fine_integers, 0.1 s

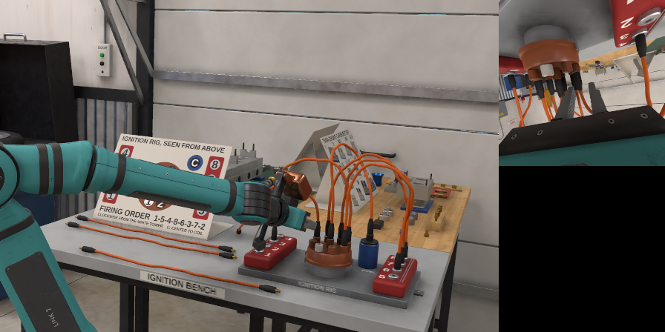R 508 -221 141, 89 -24 -37, 26 97 0, 26. Base. Camera -795 -722 539, 87 45 -18, 46 -88 5
50795,-22075,14122,2562,19415,-1771,2562,0,0,0

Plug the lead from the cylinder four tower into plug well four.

49026,-19722,16612,2485,20589,-1700,2861,1,-4,0
